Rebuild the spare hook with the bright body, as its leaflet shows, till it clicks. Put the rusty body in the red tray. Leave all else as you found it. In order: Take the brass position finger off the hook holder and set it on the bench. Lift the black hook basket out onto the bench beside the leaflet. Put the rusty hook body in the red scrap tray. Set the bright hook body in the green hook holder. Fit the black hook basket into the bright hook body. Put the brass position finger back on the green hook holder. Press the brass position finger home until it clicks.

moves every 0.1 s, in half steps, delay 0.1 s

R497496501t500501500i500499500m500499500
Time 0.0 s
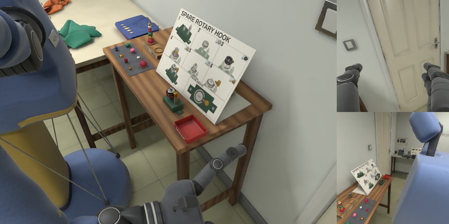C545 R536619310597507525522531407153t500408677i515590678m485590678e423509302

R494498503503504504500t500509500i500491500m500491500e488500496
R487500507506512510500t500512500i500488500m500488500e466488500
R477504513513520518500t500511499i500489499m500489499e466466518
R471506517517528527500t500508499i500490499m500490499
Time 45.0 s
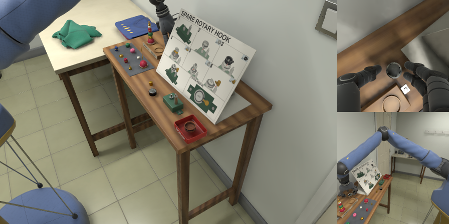C545 R503677538530595493484498401058t500459677i515539678m485539678e474535452

hold
hold
hold
Rt500504500i500496500m500495500
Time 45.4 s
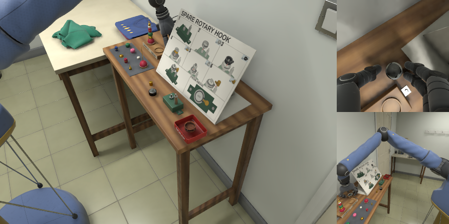C545 R503679538530595493484498401058t500459677i515539678m485539678e474536453

Rt500505500i500495500
Rt500505500m500495500
Rt500505500i500495500m500495500
Rt500505500i500495500m500495500
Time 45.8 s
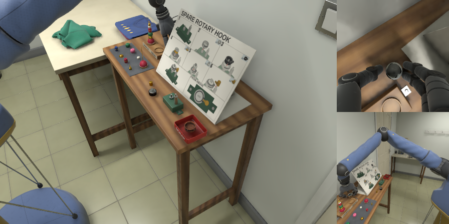C545 R503679538530595493484498401048t500464677i515535678m485534678e474536452

Rt500505500i500495500m500495500
Rt500505500i500495500m500495500
Rt500505500i500495500m500495500
Rt500505500i500496500m500499500
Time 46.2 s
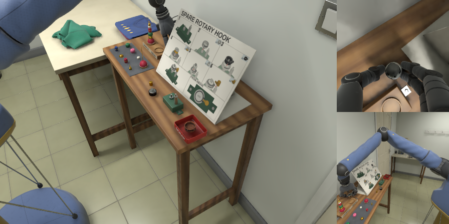C545 R503679538530595493484498401037t500470677i515529678m485529678e474536452

Rt500501499i500500501m500499499
Rt500504499i500498500m500496499
Rt500507498i500495498m500493498
hold
Rt500507498i500494498m500493498
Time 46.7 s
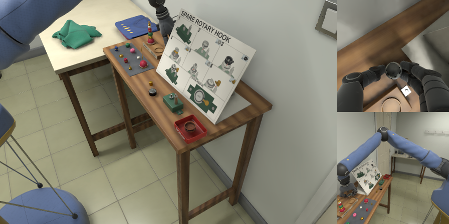C545 R503679538530595493484498401034t500471677i515527678m485528678e474536452

Ri500495499
hold
hold
R496482503
R493464505e497496501
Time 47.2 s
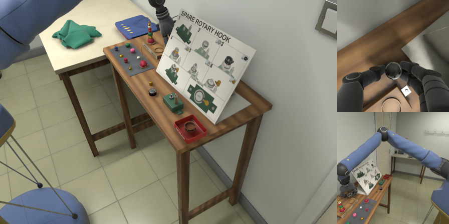C545 R503679538530595493484498401034t500471677i515527678m485528678e474536452

R485438508500502500500e491482500
R472424510498506499500e482472504
R445426514500514500500
R422442507500524500500
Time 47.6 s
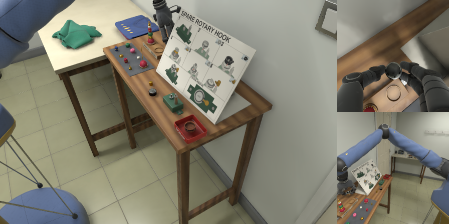C545 R499666540530595492481498402034t500471677i515527678m485528678e472531451

R419450478498526499500
R429450445498524499500
R445452419499522502500e516480447
R458456408499520502500
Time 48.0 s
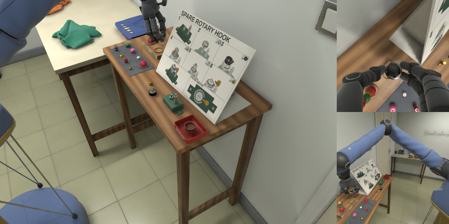C545 R484656534529595488464499407034t500471677i515527678m485528678e469523449

R468464402498518504500
R476472399498518504500e516476427
R489482395499516502500e510472424
R500490392497514501500e515482420
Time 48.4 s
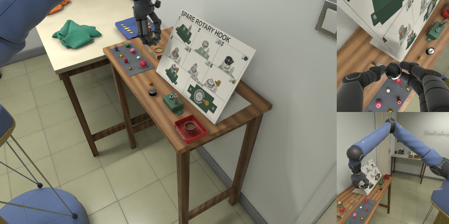C545 R478649513526595485452499412034t500471677i515527678m485528678e474518433

R513500389497512501500e510482420
R521506391499510502500e514490417
R523510395499510502500e510490420
R524512393499510502500e507492422
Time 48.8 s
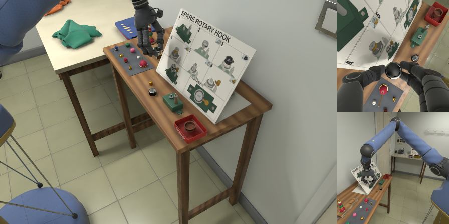C545 R482650491524596483446499416034t500471677i515527678m485528678e476513414

R525512396497510501500e512504416
R525510396497510501500e509502419
R527514397500510500500e499496423
R525518400500510500500e506506420
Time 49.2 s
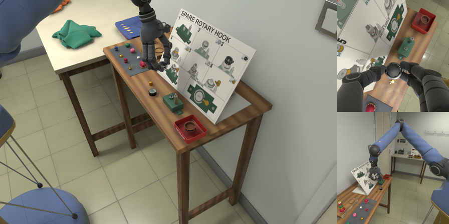C545 R488653469521596481440498420034t500471677i515527678m485528678e478512395

R525528409
R525538425
R519536451498502499500
R511528474
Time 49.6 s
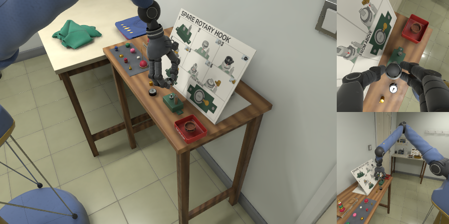C545 R494660451520596481437498423034t500471677i515527678m485528678e481516378

R503512490
R497502496
hold
hold
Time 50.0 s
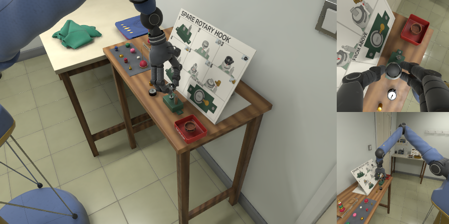C545 R496663449520596480436498423034t500471677i515527678m485528678e482519377

R499506497
R498518495
R498520495
R497516496
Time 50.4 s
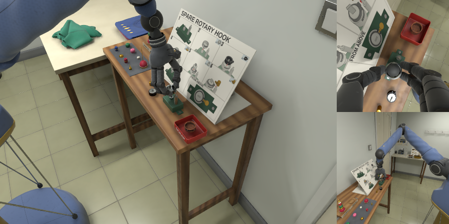C545 R496666449520596480436497423034t500471677i515527678m485528678e483520377

R498512499
R498510499
R498506499
hold
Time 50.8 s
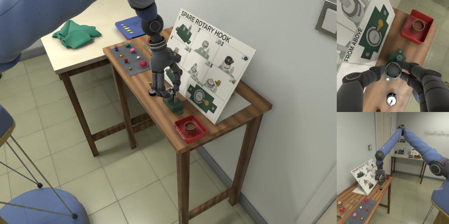C545 R496669449520596480436497423034t500471677i515527678m485528678e484522378

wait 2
Rt500504499i500497499m500497500
Rt500501500i500499500m500499500
Rt500498500i500502500m500501500
Rt500497500i500503500m500503500
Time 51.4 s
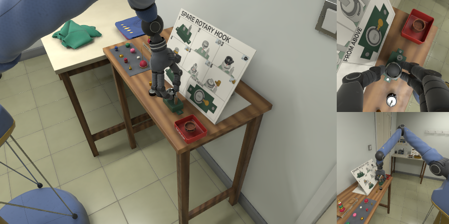C545 R496670449520596480436498423035t500471677i515527678m485528678e485522378

Rt500496500i500504500m500504500
Rt500495500i500506500m500506500
Rm500503500
hold
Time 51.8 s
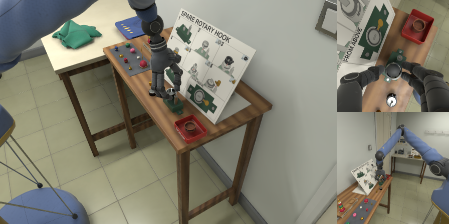C545 R496670449520596480436498423043t500466677i515532678m485533678e485522378

Ri500501500
hold
R496490498
R496476498
R494460499504502502500
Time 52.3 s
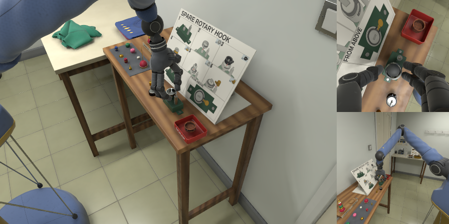C545 R496669449520596480436498423048t500464677i515535678m485534678e484522378

R487450500510508507500
R483450498513512509500
R483460498515514510500
R487474500511510510500
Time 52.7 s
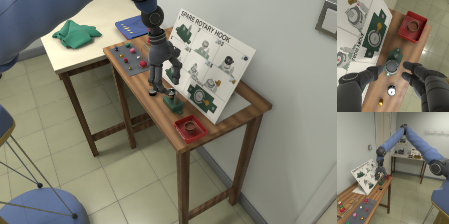C545 R494660449516598485433500426048t500464677i515535678m485534678e482520368

R493488501
R497494501500502500500
R497496501
R496496498500500500500
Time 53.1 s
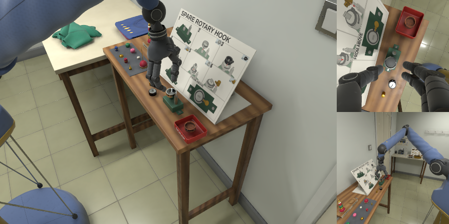C545 R492658449511599489429500429048t500464677i515535678m485534678e481521362

Rt500497501i500503501m500503501
Rt500483505i500516504m500516504
Rt500468505i500533504m500533504
Rt500456500i500547499m500547499
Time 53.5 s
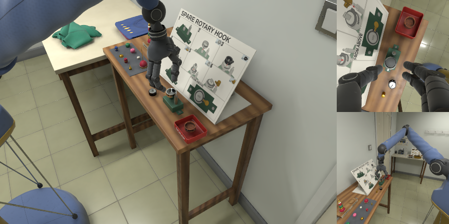C545 R492657449511599489429500429058t500459679i515540680m485539680e481521362

Rt500463496i500535497
Ri500524495m500524495
Rt500487496i500510497
hold
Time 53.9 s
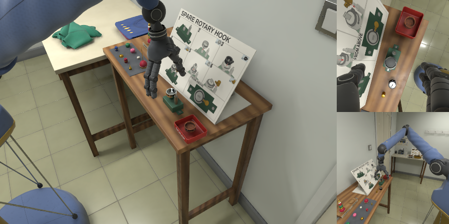C545 R492657449511599489429500429150t500413679i515586680m485585680e481521362

Rt500497499
R497498501t500509500i500492500m500492500
R494498503500502500500t500513500i500488500m500488500
R489498508502504501500t500511500i500489500m500489500
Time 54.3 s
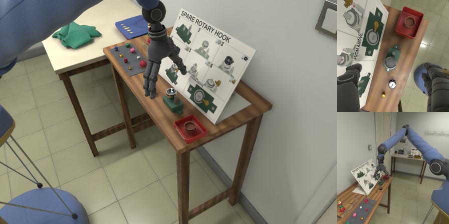C545 R492657449511599489429500429153t500410677i515588678m485588679e481521362

R486498510504504502500t500509499i500489499m500490499
R479500514504506505500t500507500i500489500m500489500
R475500518504508505500t500506500i500489500m500489500
R472502524504508505500t500506500i500488500m500488500
